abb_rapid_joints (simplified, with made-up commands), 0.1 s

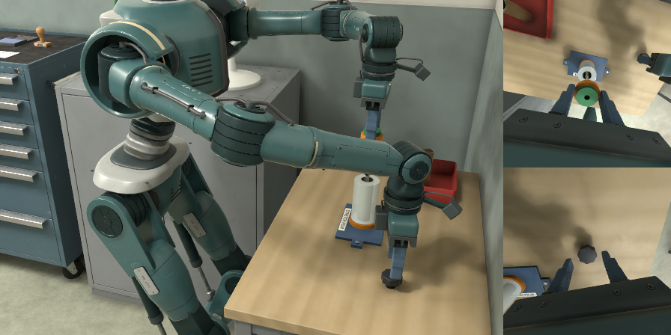R joints 84 29 -103 66 -88 73 -153, 572 -204 856, 1 0 -100, 18 -98 0, 54. L joints 93 10 -83 78 -89 97 -112, 489 -4 1029, 0 0 -100, 0 -100 0, 45. Torso joints 406. Base. Camera 587 -1078 1469, -29 85 -44, 95 32 0
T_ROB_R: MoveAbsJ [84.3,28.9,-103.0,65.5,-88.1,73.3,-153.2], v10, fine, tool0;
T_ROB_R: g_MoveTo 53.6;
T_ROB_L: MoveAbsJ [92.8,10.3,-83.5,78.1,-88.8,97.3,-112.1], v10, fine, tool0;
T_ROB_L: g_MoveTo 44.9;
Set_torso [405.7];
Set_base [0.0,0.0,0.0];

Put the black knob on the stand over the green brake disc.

T_ROB_R: MoveAbsJ [84.1,28.8,-103.1,65.5,-88.3,73.0,-153.1], v30, fine, tool0;
T_ROB_L: MoveAbsJ [92.8,10.4,-83.5,78.2,-88.9,97.2,-112.1], v10, fine, tool0;
T_ROB_L: g_MoveTo 34.9;
Set_base [-0.1,-0.1,0.0];
